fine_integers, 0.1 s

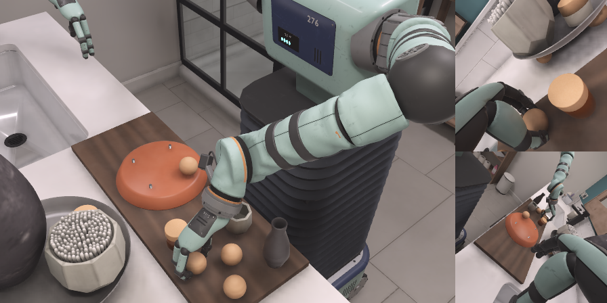R 481 -298 197, 0 0 -100, 7 100 0, 81, tips 13 -10 103, 18 89 104, 3 90 105. L 542 220 35, 0 0 -100, -98 -19 0, 30, tips 13 -20 104, 18 -62 105, 3 -63 105. Base. Camera 771 604 696, -45 -58 -68, -79 61 0
48105,-29799,19668,1080,31380,-33,8060,1264,-1035,10330,1782,8899,10427,340,8963,10528,54238,22034,3451,24213,-19997,14,3018,1271,-1954,10396,1793,-6178,10506,290,-6287,10462,0,0,0

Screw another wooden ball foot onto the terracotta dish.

48112,-29779,19660,1079,31381,-38,8060,1258,-1031,10331,1785,8896,10429,337,8961,10529,54196,22104,3608,24210,-19998,16,1484,1471,-4154,9696,1693,-4378,10006,390,-5287,10262,-5,6,0
